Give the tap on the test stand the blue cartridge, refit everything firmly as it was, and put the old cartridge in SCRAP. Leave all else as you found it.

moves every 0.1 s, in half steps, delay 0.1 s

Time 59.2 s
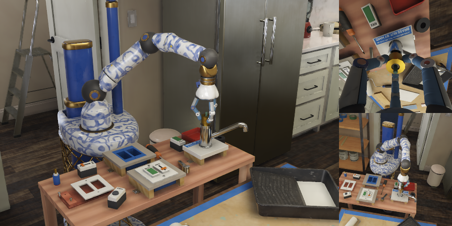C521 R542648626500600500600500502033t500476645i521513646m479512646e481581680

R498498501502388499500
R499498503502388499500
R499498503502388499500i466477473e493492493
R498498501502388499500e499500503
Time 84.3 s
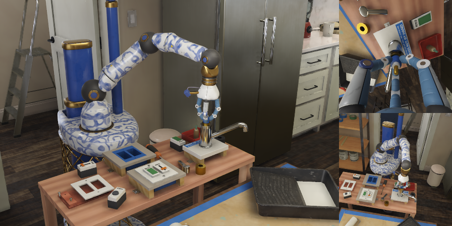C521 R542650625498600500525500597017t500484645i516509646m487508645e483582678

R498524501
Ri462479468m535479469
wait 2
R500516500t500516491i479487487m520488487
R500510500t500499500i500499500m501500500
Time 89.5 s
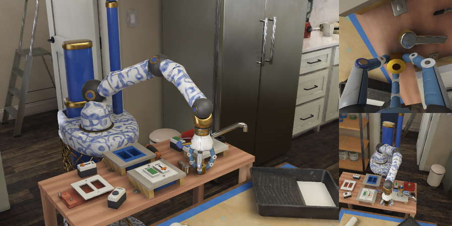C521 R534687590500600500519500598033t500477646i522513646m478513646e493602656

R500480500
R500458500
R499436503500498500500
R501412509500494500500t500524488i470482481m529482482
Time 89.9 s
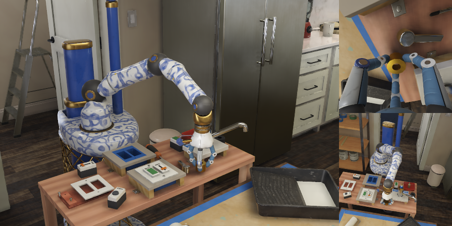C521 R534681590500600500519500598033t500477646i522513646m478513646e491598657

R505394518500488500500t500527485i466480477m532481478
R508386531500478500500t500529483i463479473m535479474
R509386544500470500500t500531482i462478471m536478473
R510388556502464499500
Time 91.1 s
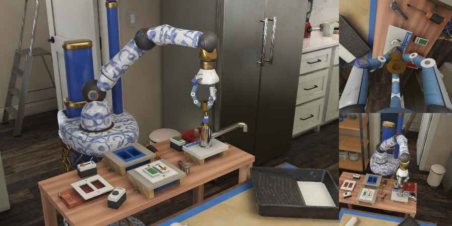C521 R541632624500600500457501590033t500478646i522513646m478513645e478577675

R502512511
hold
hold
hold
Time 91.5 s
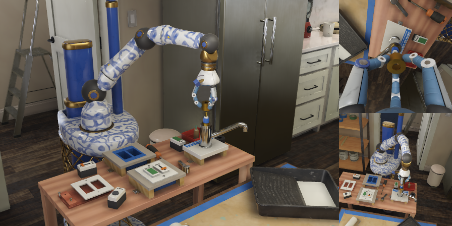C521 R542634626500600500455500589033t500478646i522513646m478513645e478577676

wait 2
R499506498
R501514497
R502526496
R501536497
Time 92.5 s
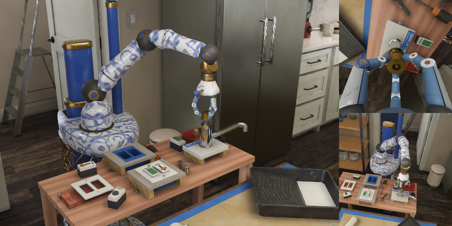C521 R542646625500600500455500589033t500478646i522513646m478513645e480579677

R498520501
R500510500
hold
hold
R500502500500512500500
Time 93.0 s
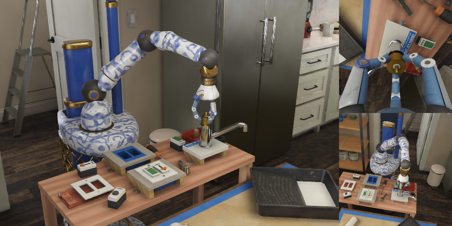C521 R542649625500600500455500589033t500478645i522513646m478513645e480580677

R500504500500528500500
R500504500500562500500
R497504499500592500500
R498504501498608501500
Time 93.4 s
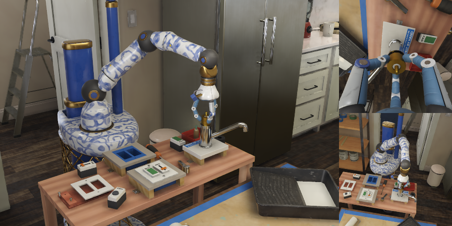C521 R542649625500600500485500599033t500478645i522513646m478513645e481581680

R500504500499610503500
R500504500501610502500
R500504500500610500500
R500502500498610501500
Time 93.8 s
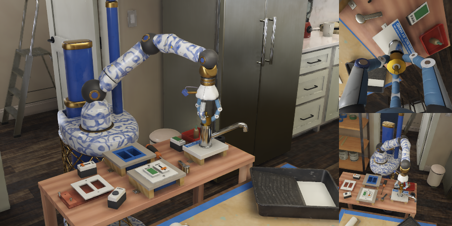C521 R541649625500600500560500580033t500478645i522513646m479513645e484585683

R501502502499610503500
R501504502499612503500
R501504502498612501500
R503502501498610501500
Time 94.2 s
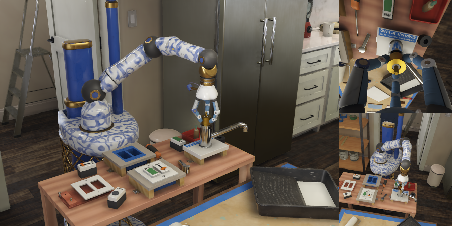C521 R541649626500600500599500513033t500477646i522513646m479513645e487590686

R503502501500610500500
R503502501500612500500
R503502501501612502500
R503502498499610503500
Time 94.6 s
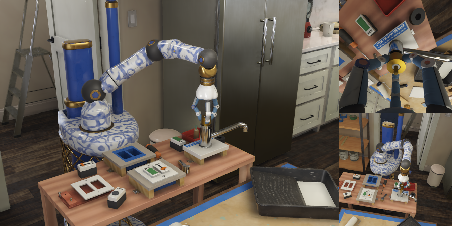C521 R541649626500600500572500430033t500477646i522513645m478513645e490594688

R503502498498610501500
R503502498498612501500t500531482i462480472m536478473
R503502498500610500500
R503502498500610500500
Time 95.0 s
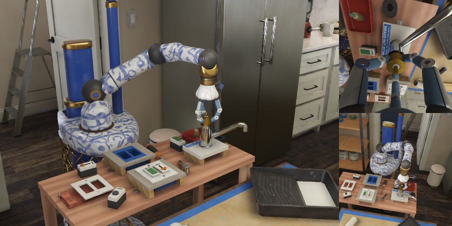C521 R542649626500600500510500400033t500477646i521513645m478512645e492598689

R503502498501610502500
R503502498499610503500e505510497
R502502496499610503500
R502502496498612501500e503506498
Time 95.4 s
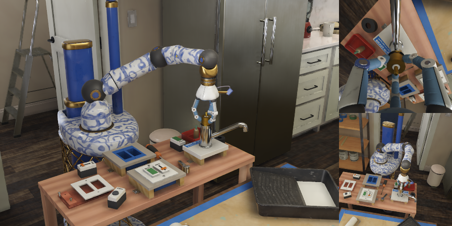C521 R542649626500600500436500423033t500477646i521514645m477512645e493601689

R502502496498610501500e499496498
R502502496500610500500
R502502496500610500500e501500497
R501502497499612503500e501500497
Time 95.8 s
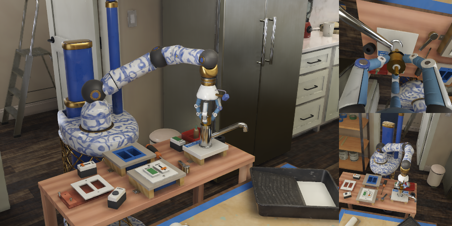C521 R542649626500600500400500493033t500478645i521514645m477513646e493601689

R501502497499610503500i464477473
R500502496500610500500
R500502496500602500500e517542501
R501502497500566500500e519546500
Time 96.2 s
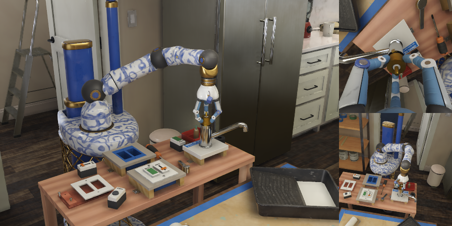C521 R542649625501600500425501566033t500478645i521514645m478513646e494604689

hold
R501502497500504500500
hold
Rt500523488i470482481m530482481
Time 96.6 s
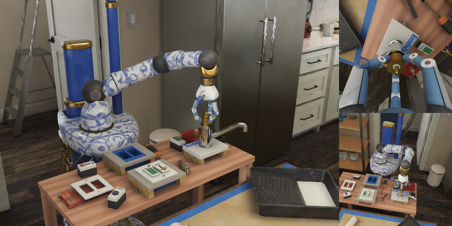C521 R542649625500600500440500580033t500478645i522514645m478513646e496607689

R502500499500498500500t500508497i489493496m511493496
R502498499500496500500t500499500i500500501m500500501e498490497
R501498497500492500500t500499500i501500500m499500500e495482496
R501496497500484500500t500498499i501500499m499500499e493482497
R502498499500448500500t500498500i501500499m499500499
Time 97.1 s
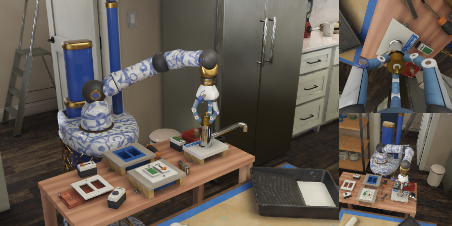C521 R542649625500600500437500577038t500476646i524516646m475515647e495605688

R500498500500410500500t500494500i503501499m497502499
R498498501502390499500t500494501i505501500m497502500
R498498501501386497500t500495501i504500501m497503500
R500500500501386497500t500497501i502500501m499501501
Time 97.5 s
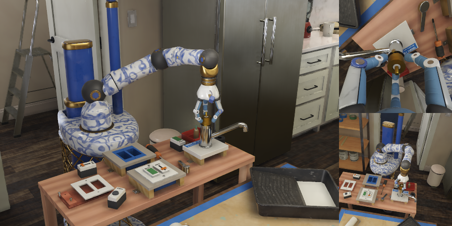C521 R542649625500600500403500524047t500470646i527517646m472516646e493601688

R498500501499386498500m500500501
R498500501499386498500
R498500501502386499500
R500498500502386499500
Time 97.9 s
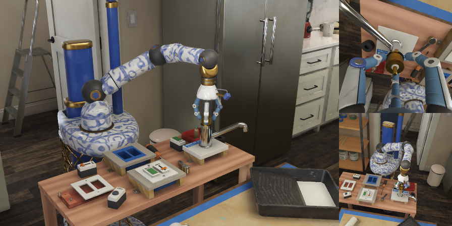C521 R542649625500600500417500444049t500468647i529517646m472517647e491596687

R500498500499386498500
R498500501499386498500
R500500500502386499500
R500500500502386499500
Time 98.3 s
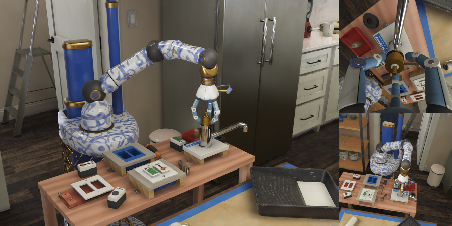C521 R542649625500600500486500401049t500468647i528517646m472517647e488591686

R500498500502388499500e492488495
R498498501500386500500
R500500500500386500500
R498500501502386499500
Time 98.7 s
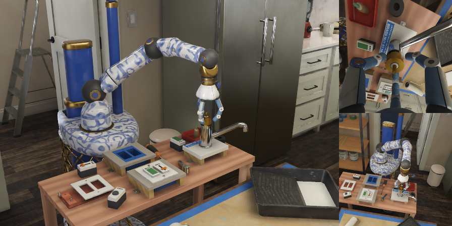C521 R542649625500600500564500423049t500468647i528517646m472517647e486588684

R498500501502386499500
R500500500502386499500
R500500500502386499500
R498498501501386497500
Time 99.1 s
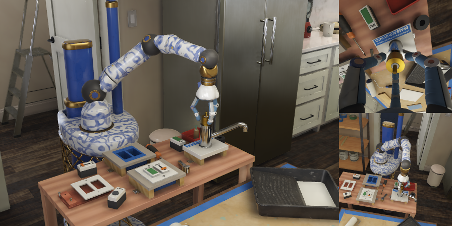C521 R542649625500600500600500496049t500468647i528517646m472517647e483583681

R499500503501386497500
R499498503502386499500
R500500500500388500500
R500500500502386499500
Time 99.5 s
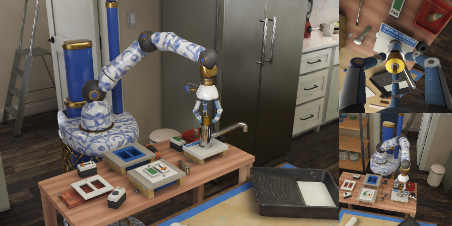C521 R542649626500600500563500578049t500468647i528517646m472517647e480580678

R500498500502386499500e496498498
R499498498501386497500
R499500503501394497500
R498500501500434500500
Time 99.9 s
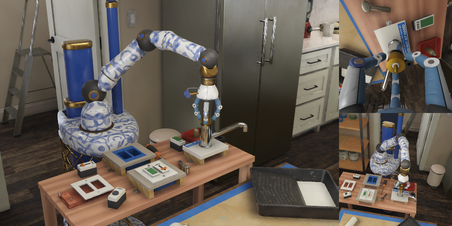C521 R542649626500600500495500600049t500468647i528517646m472517647e479578676

R499500498500476500500
R500500500500496500500
hold
Rt500503500i498499500m503498500
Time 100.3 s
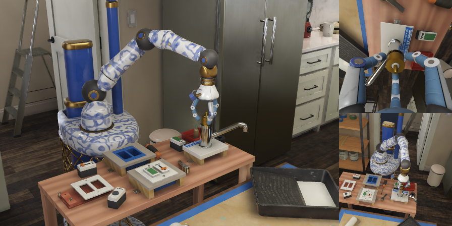C521 R542649626500600500475500597049t500468647i528517646m472517647e478578676

R500500500500504500500t500509500i493496500m508495500
R500500500500514500500t500512500i490494500m511493500
R500500500500552500500t500505500i490494500m505497500
R500500500498590501500t500507497i494496497m508495496
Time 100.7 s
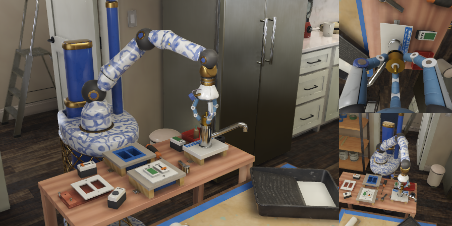C521 R542649625500600500492500600036t500474648i523513648m478514648e479578677

R500502500498610501500t500520490i479488487m523486486
R500502500498614501500t500530483i467481476m535479474
R500500500500614500500t500533480i462479471m538477470
R500498500501612502500
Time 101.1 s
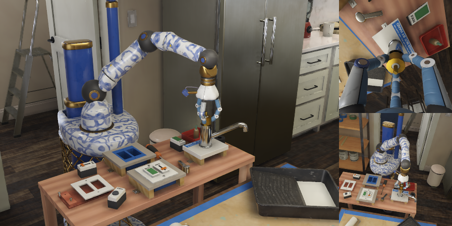C521 R542649625500600500567500574033t500476646i522512646m480513646e482582681

R501498502499612503500m536476471
R501498502498614501500
R501498502498614501500
R500498500500612500500
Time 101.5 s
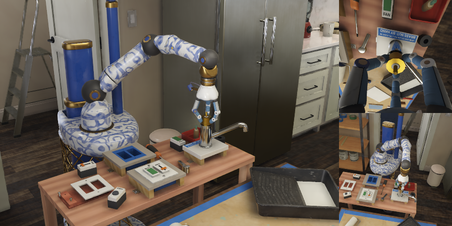C521 R542649626500600500599500511033t500476646i522512646m479513646e485587684

R500498500500612500500
R500498500498614501500
R502498499499614503500
R502498499501614502500
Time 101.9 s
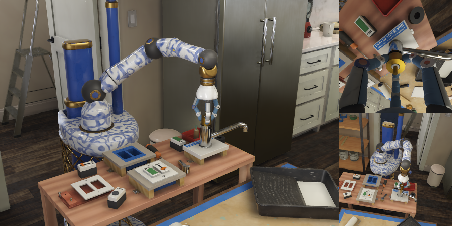C521 R542649626500600500576500435033t500476646i522512646m479513646e488592687

R502496499500612500500
R502496499498612501500
R502496499498612501500
R502496499500614500500
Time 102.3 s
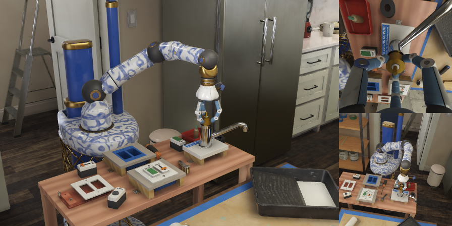C521 R542649626500600500503500400033t500476646i521512645m479512646e491596688

R502496499500614500500
R502496499499614503500
R502496499499612503500
R501496497500612500500e502504499
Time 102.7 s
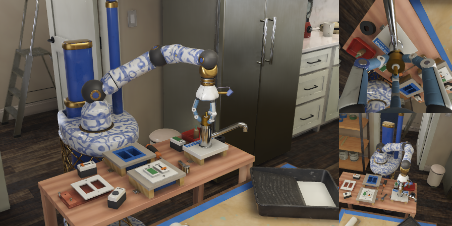C521 R542650626499600500428500430033t500476646i521513645m479513646e493600689

R499496498500614500500i464479473m537476470
R499496498498614501500e503504501
R500496500498612501500e499494498
R500496500500612500500
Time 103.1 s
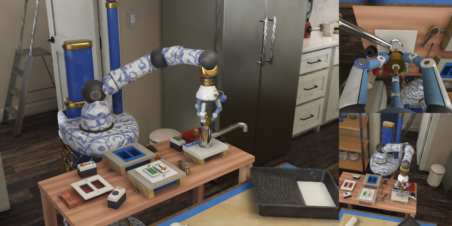C521 R542650626500600500400500505033t500476646i521513645m479513646e493601689

R499496498500614500500
R500496500501606502500
R500496500500566500500
R500496500500526500500
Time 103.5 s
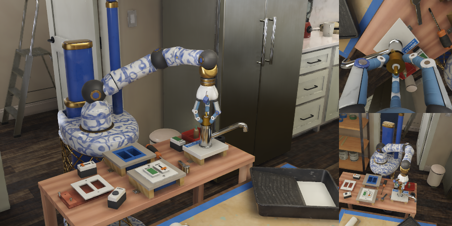C521 R542650626500600500432500573033t500476646i521513646m479513646e494603690

R500496500
hold
Rt500525488i471483482m529480480
R500496500500498500500t500509496i489494495m511492495
R500496500500496500500t500499500i500500501m500500501
